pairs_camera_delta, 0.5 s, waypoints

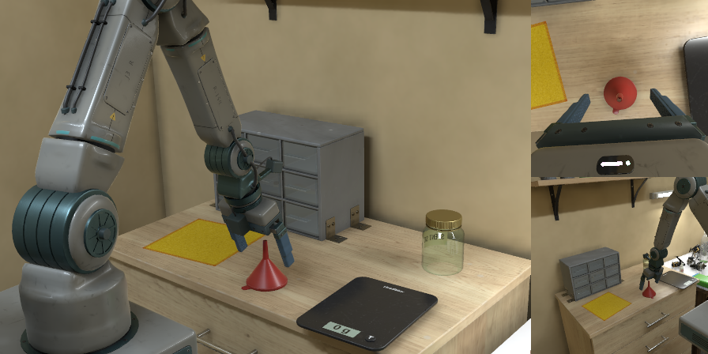R -3 142 1468, 27 80 53, 74 17 -65, 110. Camera 656, -4 -95 -31

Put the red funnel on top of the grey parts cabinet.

position x=+1 y=+0 z=-1 rotation rx=+0.0 ry=+0.0 rz=+0.1 grip=-48
